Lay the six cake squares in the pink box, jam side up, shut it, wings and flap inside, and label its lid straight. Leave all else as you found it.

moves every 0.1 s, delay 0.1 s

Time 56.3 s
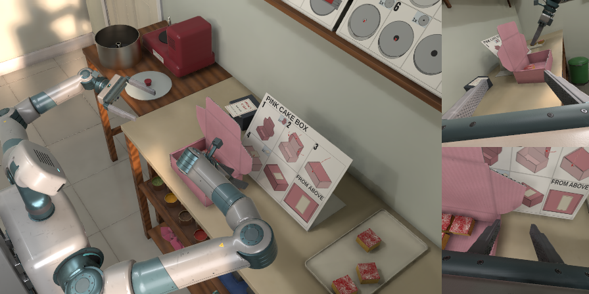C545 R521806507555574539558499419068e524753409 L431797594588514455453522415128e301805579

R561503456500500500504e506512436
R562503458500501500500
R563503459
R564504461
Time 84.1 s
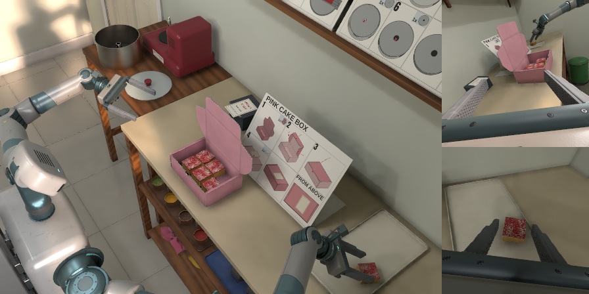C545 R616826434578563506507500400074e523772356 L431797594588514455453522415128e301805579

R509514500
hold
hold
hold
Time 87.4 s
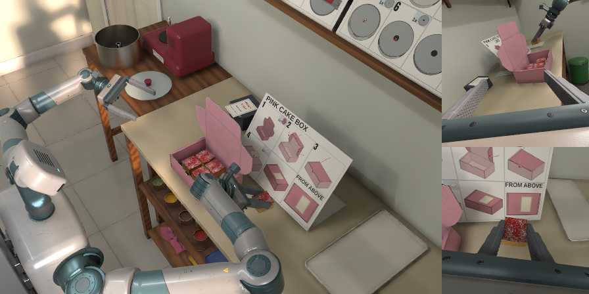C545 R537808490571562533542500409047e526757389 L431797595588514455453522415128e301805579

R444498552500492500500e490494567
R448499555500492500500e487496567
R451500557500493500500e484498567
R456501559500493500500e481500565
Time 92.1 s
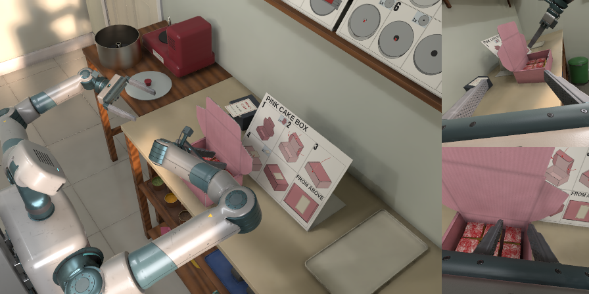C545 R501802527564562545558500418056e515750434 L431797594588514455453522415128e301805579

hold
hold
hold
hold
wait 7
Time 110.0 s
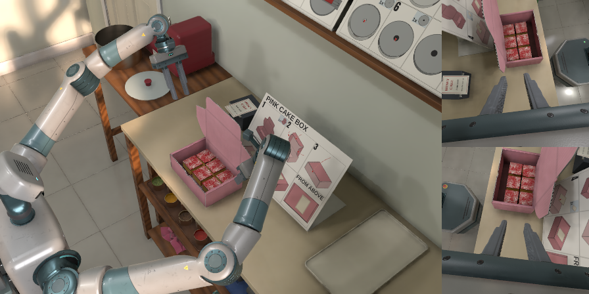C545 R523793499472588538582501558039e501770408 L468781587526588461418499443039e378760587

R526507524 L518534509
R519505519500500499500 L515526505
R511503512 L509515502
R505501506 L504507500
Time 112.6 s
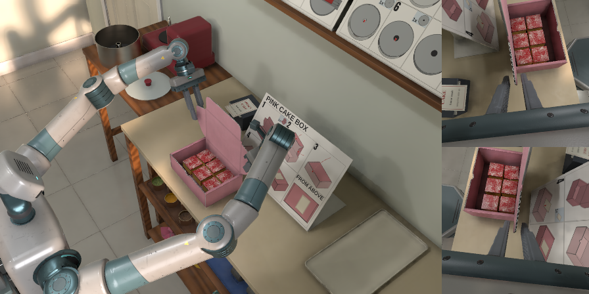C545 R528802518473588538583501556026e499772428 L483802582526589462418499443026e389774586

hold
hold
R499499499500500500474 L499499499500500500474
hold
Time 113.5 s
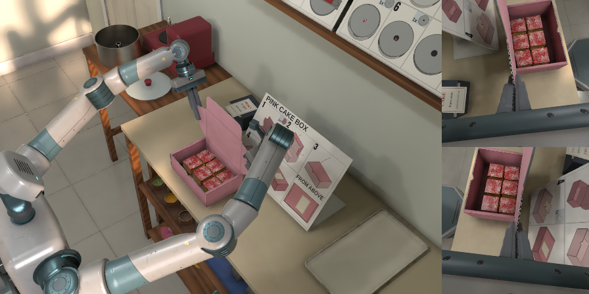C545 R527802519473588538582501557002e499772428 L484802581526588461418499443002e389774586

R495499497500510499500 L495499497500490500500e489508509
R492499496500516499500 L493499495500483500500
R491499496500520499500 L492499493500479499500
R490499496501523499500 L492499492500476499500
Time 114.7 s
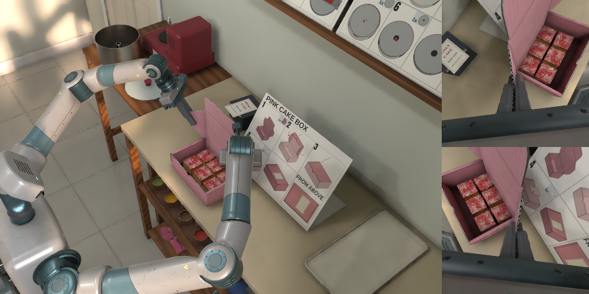C545 R520802517506587549600497492002e501770404 L479802574548587489473503404002e369775597

R487500500503525498500e496487498 L496500488501475497500
R488500501503525498500 L496500488500475496500
R488501502504524498500 L497501488500475496500
R488501502504524498500 L498501488500475495500
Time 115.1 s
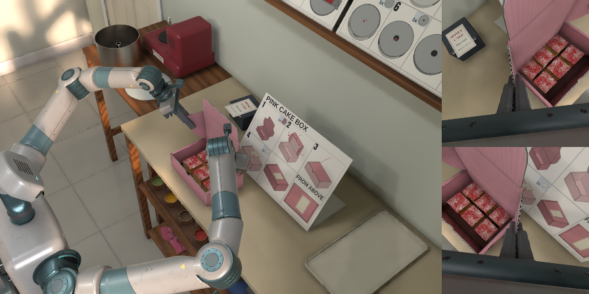C545 R516803517522585548593496464002e500765402 L478803571552585505502504400002e367772597

R488501503504525498500 L499501488500476495500
R488501503505525498500 L499501488500476494500
R489502504505525497500 L500502488500476494500
R489502504506524497500 L500502488500475493500
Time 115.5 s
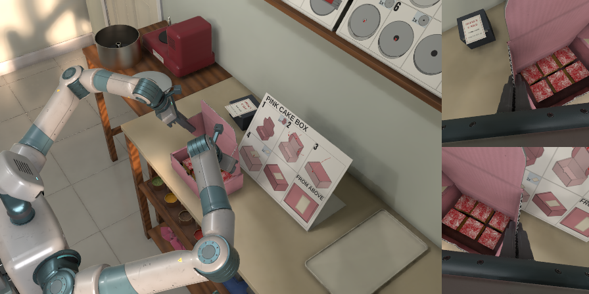C545 R512803518537582544580496440002e499761404 L477803567554582520530504405002e369769595

R489502505506524497500 L501502488500475493500
R490502505507524497500 L501502488500475492500
R490503505508523497500e493490526 L501503489500477492500e522492485
R491505501510517493500 L498506490504484488500
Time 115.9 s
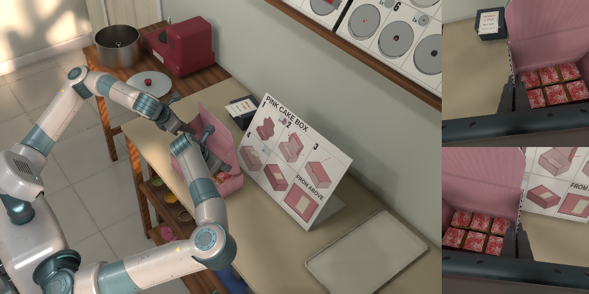C545 R509804519551577538560500420002e497758411 L478804564552578535556500417002e376766592

R491508498511509488500 L495509491508491485500
R491511495512503484500 L492511492511497483500
R491512494513501482500 L492513493513499482500
R492513494513501482500 L492513494513500482500
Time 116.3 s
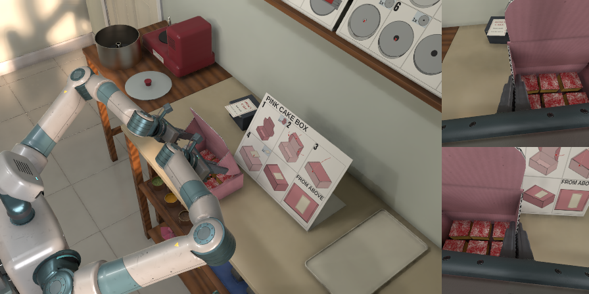C545 R507807519564564541551503414002e496757414 L477807561560565548564497423002e378766590

R492513495512501482500 L493513495512500482500
R493512496511500484500e505516510 L494512495511500484500
R494510497509500486500e504515511 L495511496509500486500
R496508498507500490500 L496508496507500490500
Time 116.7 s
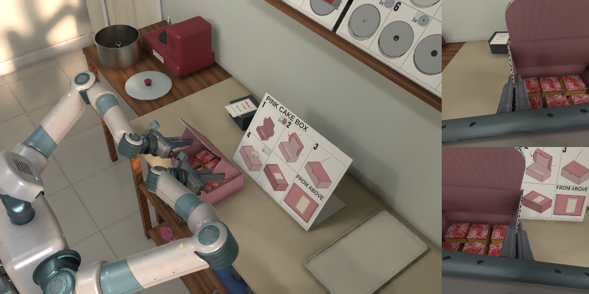C545 R504812518576542549552505415002e499764416 L475812560572542556563495423002e380774592

R497505498505500493500 L496506497505500493500
R498503499503500495500 L497503498503500496500
L498502498
L499501499501500499500
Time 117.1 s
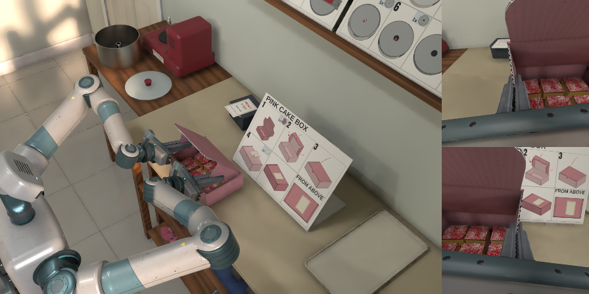C545 R504814517579535551552506415002e499766417 L474814559574535558563494423002e381777592

L499500499
hold
hold
hold
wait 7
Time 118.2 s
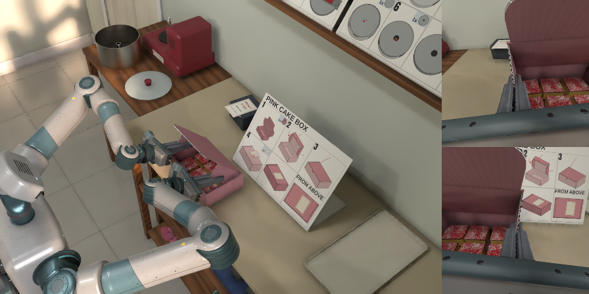C545 R504814517579534551552506415002e499767418 L474814559574534558563495423002e381777592

hold
hold
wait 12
R499499500500501500512
hold
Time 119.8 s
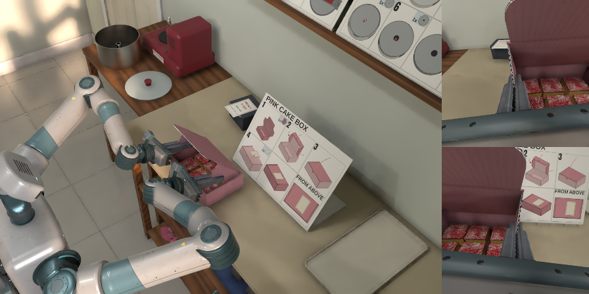C545 R504814517579534551552506415003e499767418 L474814559574534558563495423002e381777592

hold
hold
R493498495
R481497486
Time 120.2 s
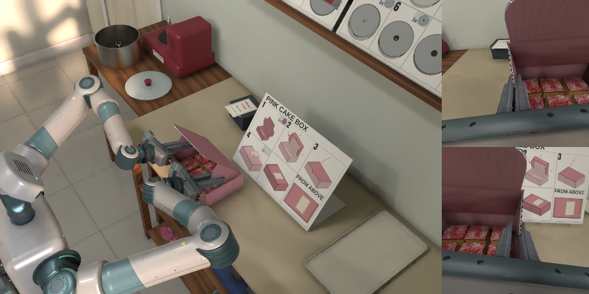C545 R504814517579534550552506415015e499767418 L474814559574534558563495423002e381777592

R470496479e498493503
R467495476e497491504
R468489483499498501500e494487504
R468478495496495503500e492478499
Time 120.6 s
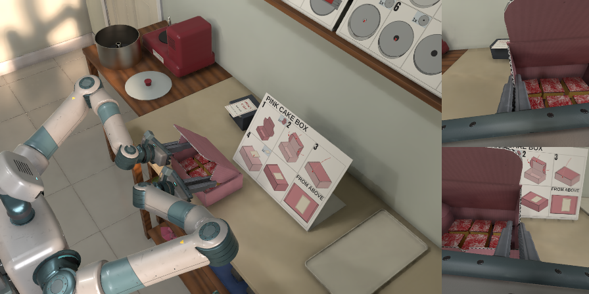C545 R495813511579534551552506415015e499765419 L474814559574534557563494422002e381777592

R465463506494491506500e487467494
R460453511492489508500e484459489
R458446514491486508500e482457485
R459443518491484508500e482461485
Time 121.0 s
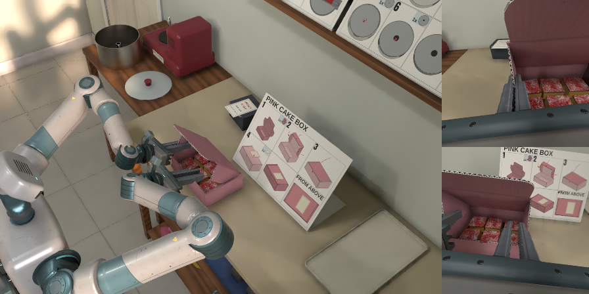C545 R484802513572543555560504420014e495756418 L474814559574534557563494422002e381777592

R464441524491483508500e484467486
R472442531490481508500
R482449539489480507500
R495462545489478507500
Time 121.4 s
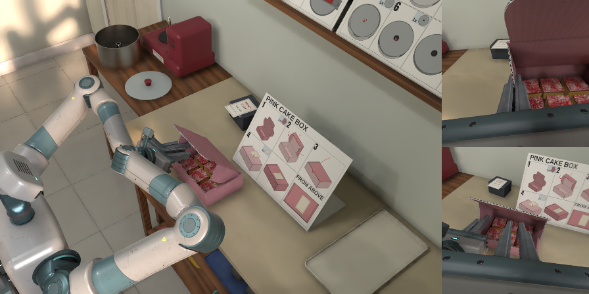C545 R473783521556555562573501432014e489744414 L474814559574534557563494422002e381777592

R500480541491480506500
R496503525493484504500
R490522509496490502500e508514506
R486540501e510518505
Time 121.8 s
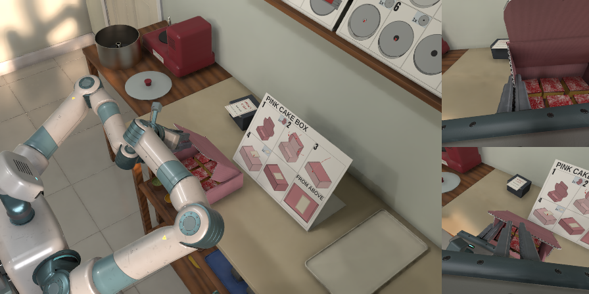C545 R472777532540565565585500448016e489743416 L474814560574534558563494423002e381777592

R491551501e512523506
R500557507e515530509
R509553512e515532510
R514543516e514530509
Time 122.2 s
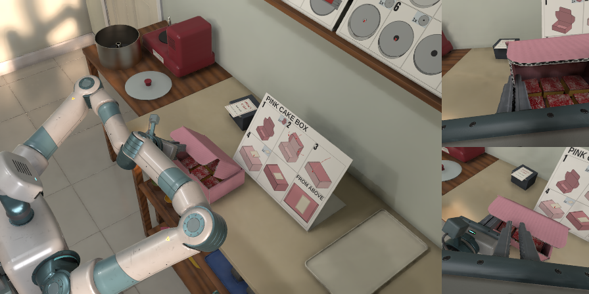C545 R470791531538566564586499450016e491748417 L474814561572535560565494425002e381778592

R513529514
hold
R501502500
R492489494
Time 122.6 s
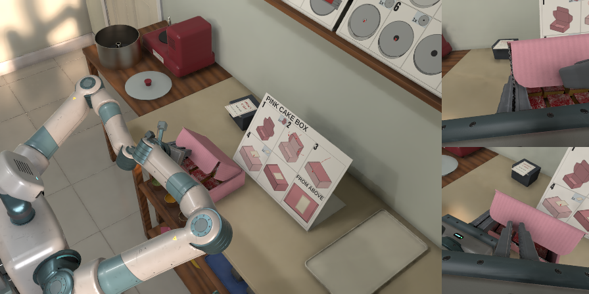C545 R473800535537566565587500451014e494755420 L474814560573534559564496424002e382777592

R487479490
R487475490
R490478492
R494487495
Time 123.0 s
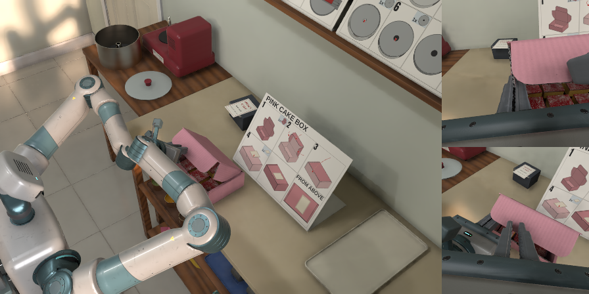C545 R470793532537566566587500451014e493752419 L474814560573535559564495423002e382777592

hold
hold
hold
hold
L499499499499501499512
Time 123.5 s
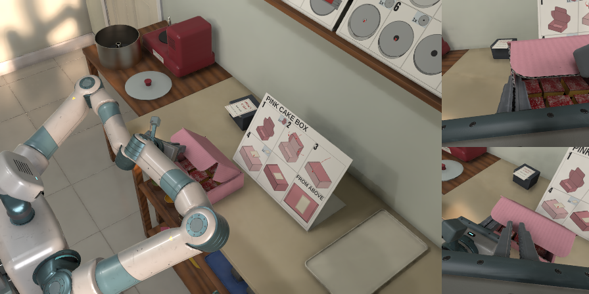C545 R469791532537566566587500451014e492750418 L474814559574534558563495423002e381777592

hold
hold
L500499499500500500500
L495498495e501496499
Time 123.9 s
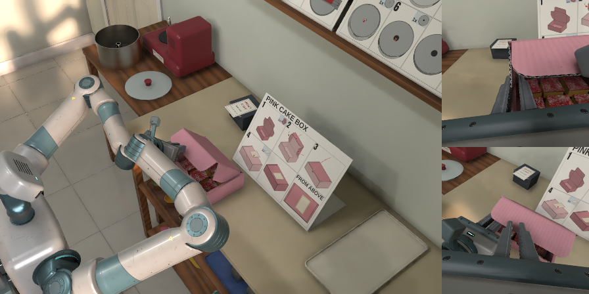C545 R469791532537566566587500451014e492750418 L474814559574534557563494422014e381777592

L483497486e503493497
L472496478e504485494
L468496475e506485493
L474497484499502501500
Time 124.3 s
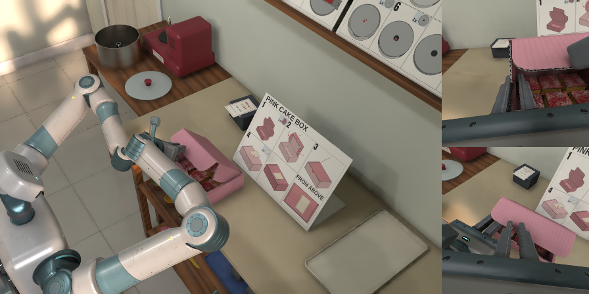C545 R469791532537566566587500451015e492750418 L470814556574534557563494422014e382775591

L487502503498507503500
L495507523497513506500
L494509535497519507500
L492507539497523507500e399514537
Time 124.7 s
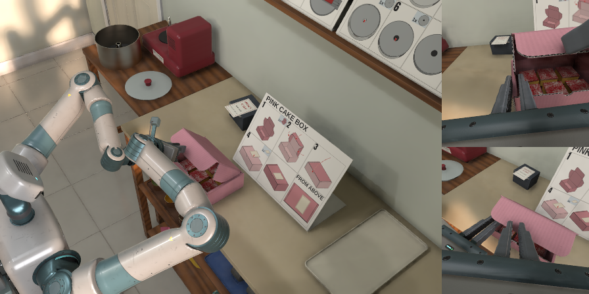C545 R469791532537566566587500451014e492750418 L464814555577537552558495419014e375773594

L499502540498525506500e403512528
L511498539499526505500e421510517
L525496537499526504500e443507510
L534494534499526503500e466501504
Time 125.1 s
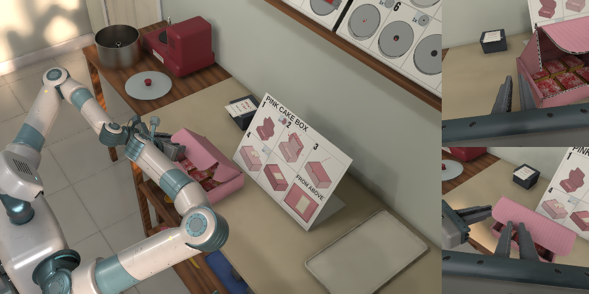C545 R469791532537566565587500451015e492750418 L464816568584545531536497407014e346777604

L541493530500526501500e486493500
L542492524500525500500
L539493518500522500500
L535493513500518499500
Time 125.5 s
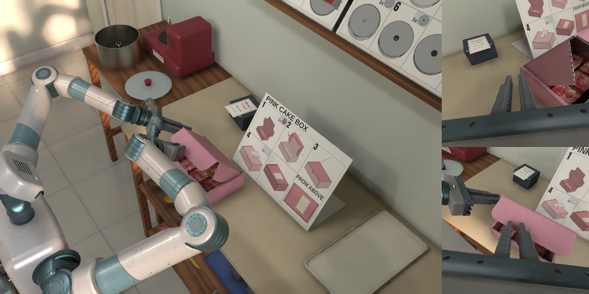C545 R469791532537566565587500451014e492750418 L476816578587549506508497400014e338776605

L532494510501516499500e524491495
R500499499 L531497507501515499500e526510499
L531499504501515499500e530529502
L532502500501517499500e535544503
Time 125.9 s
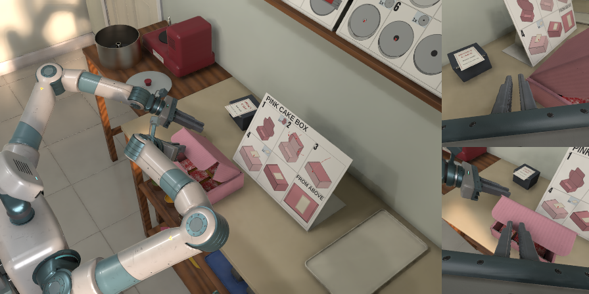C545 R469791532537566566587500451014e492750418 L487815582586549488488497401014e345772603

L534506496501519499500e541556501
L536510490501522499500
L536515484500524499500
L534517479501526499500
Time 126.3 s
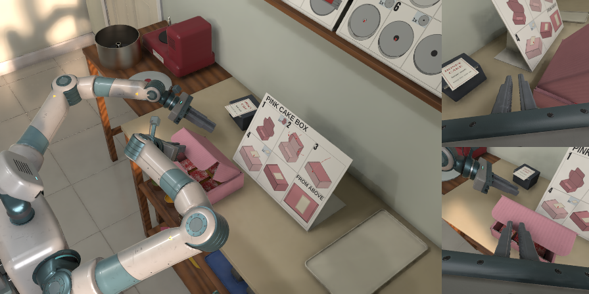C545 R469791532537566565587500451014e492750418 L498817582582549472469498405014e357787603

L529519474501526499500
L525520471501526499500
L518522467501525499500
L512522465501524499500
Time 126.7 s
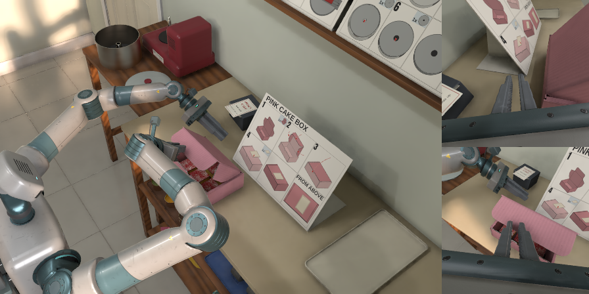C545 R469791532537566565587500451014e492750418 L509824573569549447440499420014e381801595

L503520464501522499500
L496516466501519500500
L489511471501513500500
L486505478501507500500
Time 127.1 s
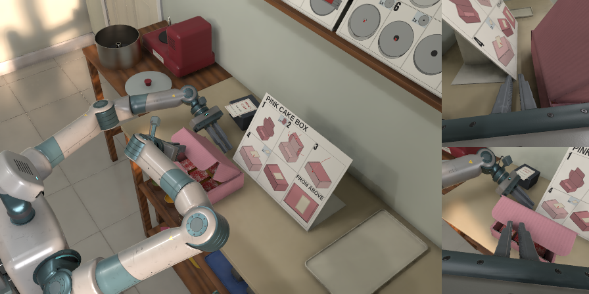C545 R469791532537566566587500451014e492750418 L511830564556550434424500435014e390805589

L487501487
L491499493
L496499496
hold
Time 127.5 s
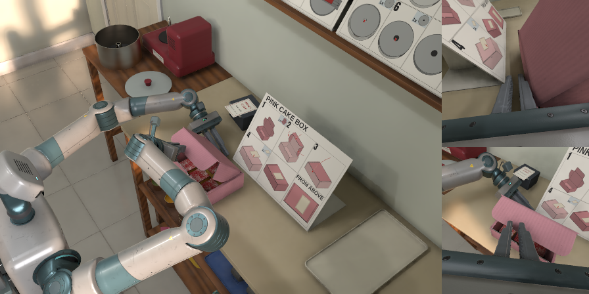C545 R469791532537566566587500451014e492750418 L507831558552550431420500440013e388806590

hold
R500501500
R500510500500498500500
R501520501500497500500
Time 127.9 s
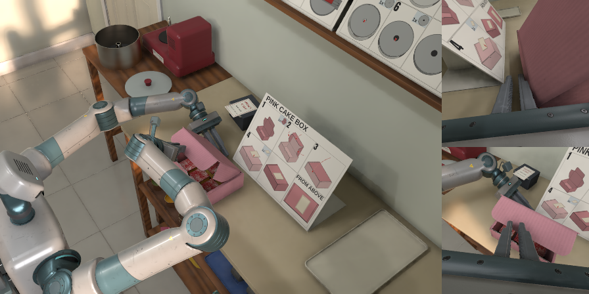C545 R469791532537566565587500451015e492750418 L507831558552550431420500440014e388806590

R502528502500497500500e510519500
R503531503e510520502
R504533503e509520504
R505533504e509522505
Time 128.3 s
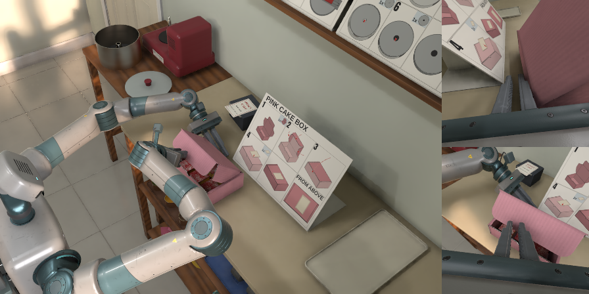C545 R470800533535566567588500453014e494754418 L507831558552550431420500440014e388806590

R505529504e508521506
R505525504e507518504
R504517503
hold
